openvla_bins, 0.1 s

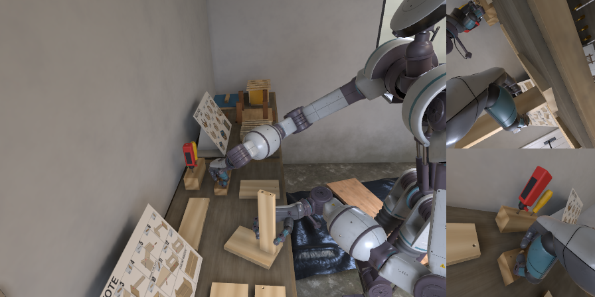R -22 164 1399, 0 80 59, -62 -47 63, 7, tips 25 39 133, 26 78 135, 8 54 93. L 158 312 1020, -54 53 -65, 82 18 -54, 48, tips 21 -23 153, 30 -91 154, 7 -91 155. Base. Camera 1704, -9 -87 -49

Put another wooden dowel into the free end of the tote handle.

128 129 128 128 128 128 16 128 128 128 128 128 128 128 128 128 128 128 128 128 128 128 72 128 128 128 128 128 128 128 128 128 128 128 128
